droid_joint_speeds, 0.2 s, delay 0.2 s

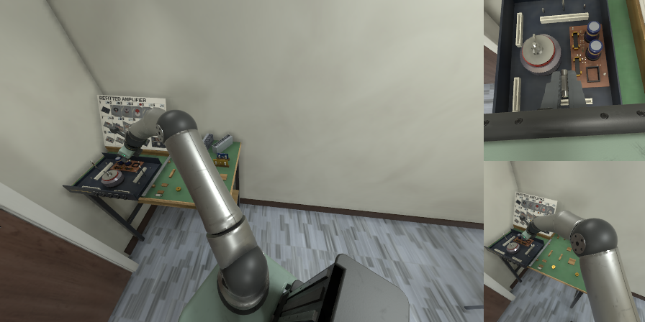R joints 21 48 19 75 27 30 117, 787 -31 141, 57 35 -74, 51 -86 -1, 9. Torso joints 475. Camera -18 84 688, 43 -57 -70, -80 -60 0

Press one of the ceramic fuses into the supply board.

[-0.38, 0.72, -0.30, -1.33, -0.13, 0.47, 0.42, 1.00, 0.000]
